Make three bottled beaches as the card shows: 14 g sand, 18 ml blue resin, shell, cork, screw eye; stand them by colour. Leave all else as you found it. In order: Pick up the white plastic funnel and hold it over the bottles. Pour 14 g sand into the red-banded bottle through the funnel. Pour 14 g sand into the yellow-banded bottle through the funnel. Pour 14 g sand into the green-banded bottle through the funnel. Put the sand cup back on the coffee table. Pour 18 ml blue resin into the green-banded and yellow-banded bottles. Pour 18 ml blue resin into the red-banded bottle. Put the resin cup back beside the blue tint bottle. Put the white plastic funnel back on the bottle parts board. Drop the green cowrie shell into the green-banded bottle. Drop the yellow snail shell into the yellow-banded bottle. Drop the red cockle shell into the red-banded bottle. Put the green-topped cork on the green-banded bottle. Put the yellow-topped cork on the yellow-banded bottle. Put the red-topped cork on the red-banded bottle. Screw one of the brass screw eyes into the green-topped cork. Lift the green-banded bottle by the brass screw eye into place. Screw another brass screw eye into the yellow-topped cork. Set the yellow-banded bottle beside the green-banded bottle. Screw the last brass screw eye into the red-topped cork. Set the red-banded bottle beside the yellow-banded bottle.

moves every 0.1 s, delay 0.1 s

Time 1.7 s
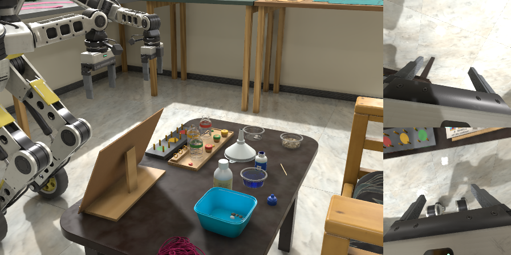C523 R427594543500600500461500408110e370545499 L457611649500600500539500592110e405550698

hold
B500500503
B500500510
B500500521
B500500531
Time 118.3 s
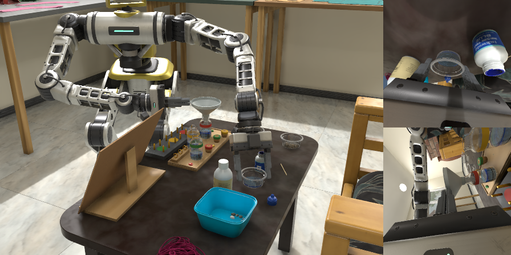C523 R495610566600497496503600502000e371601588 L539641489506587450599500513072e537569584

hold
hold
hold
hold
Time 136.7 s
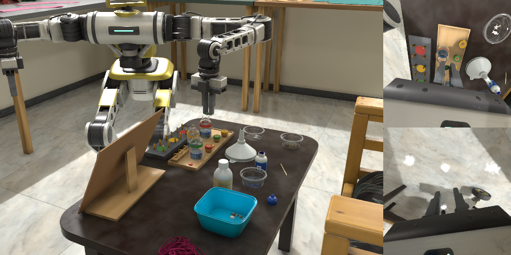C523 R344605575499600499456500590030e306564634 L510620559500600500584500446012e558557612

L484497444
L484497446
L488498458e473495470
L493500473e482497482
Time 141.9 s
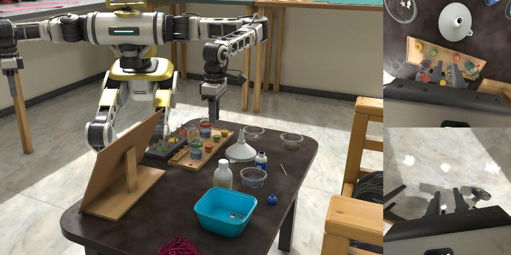C523 R344605575499600500456500590030e306565634 L514619545500600500461500408023e554557605

hold
hold
hold
hold
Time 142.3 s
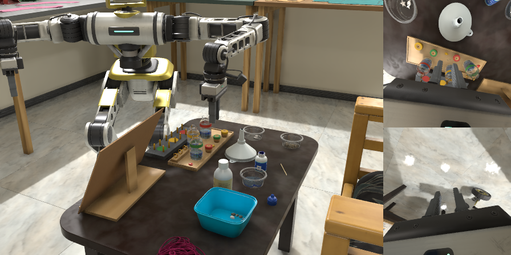C523 R344605575499600500456500590030e306565634 L514619545500600500462500408023e554557605

hold
hold
L500505501
L499513501
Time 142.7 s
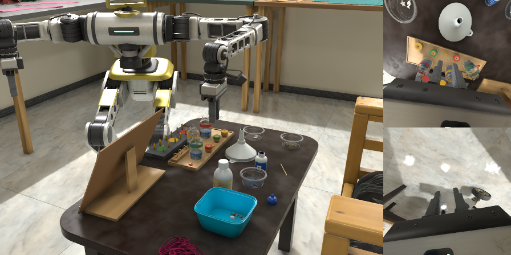C523 R344605575499600500456500590030e306565634 L514619545500600500462500408023e554557605

L499523501
L500531501500499500500
L500535500
L500535500
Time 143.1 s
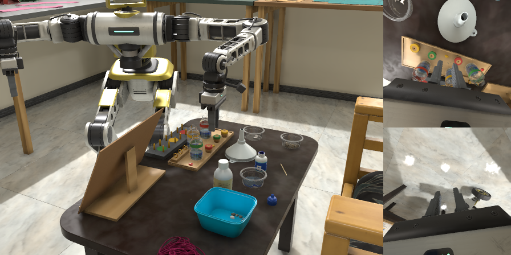C523 R344605575499600499456500590030e306565634 L514629546500600500462500407023e554559604

L500529500
L500521500
L500513500
L500507500
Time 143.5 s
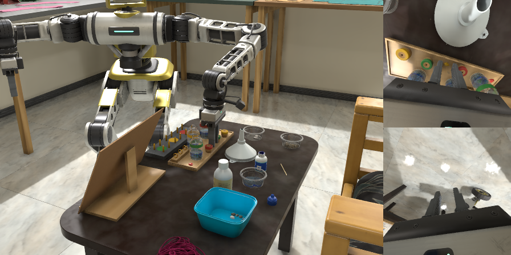C523 R344605575499600499456500590030e306565634 L514641546500600500462500407023e553563602

L500503500
hold
hold
hold
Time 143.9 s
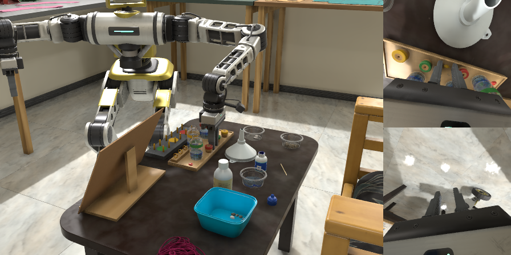C523 R344605575499600499456500590030e306565634 L514643546500600500462500407023e553564601

L500501500500500500497
hold
L500501500500500500497
hold
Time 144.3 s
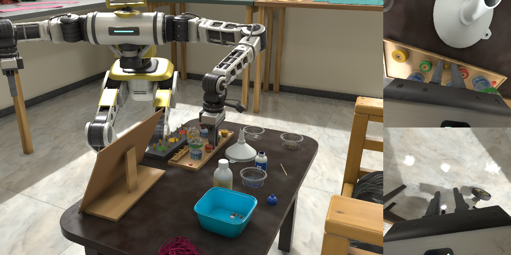C523 R344605575499600499456500590030e306565634 L514643546500600500462500407020e553564601

L500501500500500500497
hold
L500501500500500500497
hold
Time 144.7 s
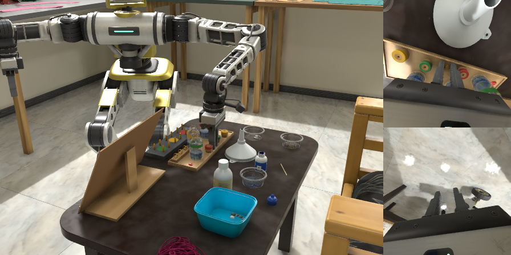C523 R344605575499600499456500590030e306565634 L514643545500600500462500407015e553564601

L500501500500500500497
hold
hold
hold
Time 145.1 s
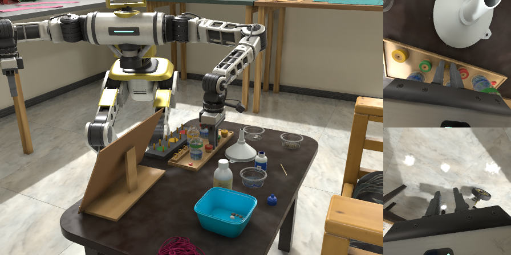C523 R344605575499600499456500590030e306565634 L514643545500600500462500407015e553564601

hold
hold
L500494500
L500486500
